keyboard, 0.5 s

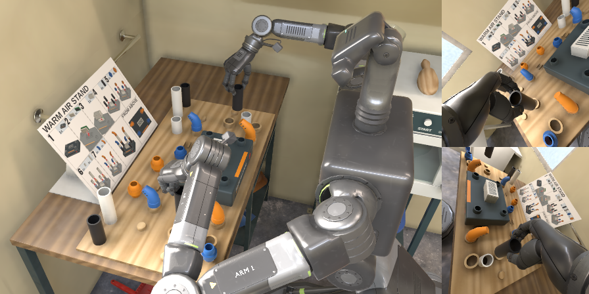R 63 825 1265, 0 100 1, -82 0 -58, 29, tips 15 25 124, 24 70 125, 6 68 125, -10 42 56, -22 42 51. L -97 811 757, 0 100 -1, 81 0 -59, 29, tips 15 -25 124, 24 -70 125, 7 -69 125, -10 -42 57, -22 -42 51. Base. Camera 1009, 0 65 76, 100 0 0

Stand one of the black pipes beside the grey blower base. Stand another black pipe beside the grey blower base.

R> d6 r31 s105 q14 x15 L> d65 r6 w89 e13 x15
